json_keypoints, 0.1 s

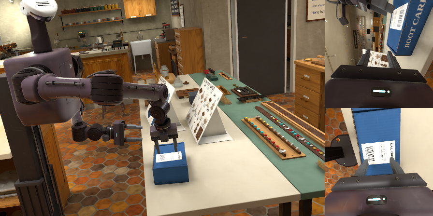R 501 -25 124, 4 24 -97, 100 -1 4, 64. L 378 99 162, 99 -1 -14, -14 0 -99, 50. Base. Camera 548 -1204 687, -4 95 -30, 99 0 -11
{"right": {"points": [496.5, -54.1, 240.3, 459.2, -24.6, 122.5, 542.7, -25.2, 125.5]}, "left": {"points": [259.6, 99.9, 178.9, 373.4, 99.2, 127.2, 383.4, 98.9, 196.5]}, "base": [0.0, 0.0, 0.000]}

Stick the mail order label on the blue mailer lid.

{"right": {"points": [480.6, -97.5, 267.8, 443.2, -67.8, 150.1, 526.6, -68.4, 153.0]}, "left": {"points": [257.9, 98.2, 179.4, 371.8, 97.6, 127.9, 381.6, 97.2, 197.2]}, "base": [-0.1, 0.0, 0.000]}
